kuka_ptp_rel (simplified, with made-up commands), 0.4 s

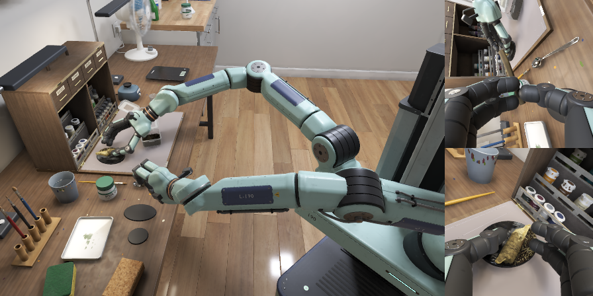R joints 101 54 81 83 -69 26 50, 578 -833 41, 82 -23 -53, -6 -95 31, 36, tips 0 -30 177, 15 28 178, -15 28 178. L joints -41 77 8 45 35 37 -78, 602 -526 96, 7 -90 -43, -23 40 -89, 0, tips 0 12 159, 15 -8 159, -15 -11 160. Torso joints 283. Camera 893 182 775, -52 -61 -60, -76 65 0

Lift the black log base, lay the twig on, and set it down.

R: PTP_REL {A1 -0.41, A2 -6.21, A3 -7.19, A4 4.24, A5 -2.47, A6 -8.55, A7 15.34}
R: GRIP(31.8)
R: SET_thumb({thumb_x 0.0, thumb_y 2.5, thumb_z -0.1})
R: SET_middle({middle_x 0.0, middle_y -1.2, middle_z 0.1})
L: PTP_REL {A1 -0.03, A2 0.06, A3 -0.05, A4 -0.11, A5 -0.03, A6 0.05, A7 0.05}
